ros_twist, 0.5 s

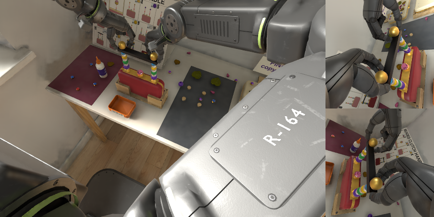R 531 -37 254, 0 -1 -100, 52 85 -1, 31, tips 12 18 104, 20 63 105, 5 61 105, -8 35 49, -18 34 45. L 527 87 253, -1 2 -100, -72 69 2, 32, tips 12 -18 104, 19 -63 105, 5 -63 105, -8 -34 50, -18 -34 45. Base. Camera 149 -219 644, 47 17 -87, 41 -91 4

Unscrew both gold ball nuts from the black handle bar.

right_twist: {linear: {x: -0.001, y: 0.002, z: 0.000}, angular: {x: 0.00, y: 0.00, z: -1.82}}
right_gripper: {position: 0.033}
right_thumb: {thumb_x: 0.000, thumb_y: 0.000, thumb_z: 0.000}
right_index: {index_x: 0.000, index_y: -0.003, index_z: 0.002}
right_middle: {middle_x: 0.000, middle_y: 0.000, middle_z: 0.000}
right_ring: {ring_x: 0.000, ring_y: 0.000, ring_z: 0.005}
right_little: {little_x: 0.000, little_y: 0.000, little_z: 0.002}
left_twist: {linear: {x: 0.002, y: 0.000, z: 0.000}, angular: {x: 0.00, y: 0.01, z: -1.81}}
left_gripper: {position: 0.033}
left_thumb: {thumb_x: 0.000, thumb_y: 0.000, thumb_z: 0.000}
left_index: {index_x: 0.002, index_y: -0.003, index_z: 0.002}
left_middle: {middle_x: 0.000, middle_y: 0.002, middle_z: 0.000}
left_ring: {ring_x: 0.000, ring_y: 0.000, ring_z: 0.008}
left_little: {little_x: 0.000, little_y: 0.000, little_z: 0.007}
cmd_vel: {linear: {x: 0.000, y: 0.000}, angular: {z: 0.000}}
